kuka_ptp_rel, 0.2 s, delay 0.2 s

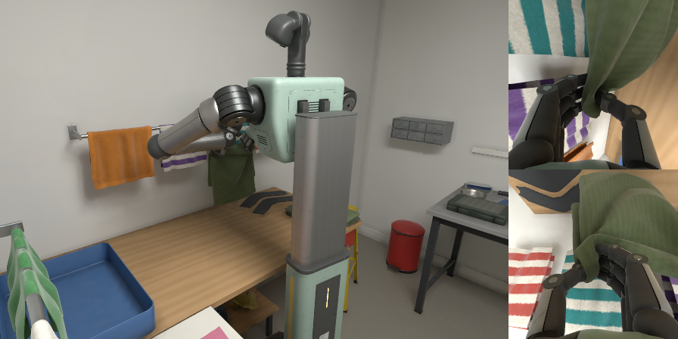R joints 18 8 -27 128 -10 -107 -64, 546 -93 1191, 61 -1 -79, -15 98 -12, 3, tips 0 -6 142, 23 12 146, 0 15 147, -23 9 145. L joints 57 35 -89 129 52 -100 42, 547 91 1187, 76 3 -65, -64 -9 -76, 7, tips 0 8 141, 23 -13 145, 0 -16 146, -23 -11 145. Torso joints 935. Base. Camera -813 694 1550, 82 -49 -30, -52 -86 1

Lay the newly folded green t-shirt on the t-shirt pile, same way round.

R: PTP_REL {A1 0.03, A2 -0.01, A3 -0.01, A4 -0.08, A5 0.00, A6 0.02, A7 0.00}
R: GRIP(0.0)
L: PTP_REL {A1 -0.10, A2 -0.01, A3 0.10, A4 -0.06, A5 0.08, A6 0.04, A7 -0.16}
L: GRIP(0.1)
SET_base({forward -5.5, left -49.8, turn_left 1.01})
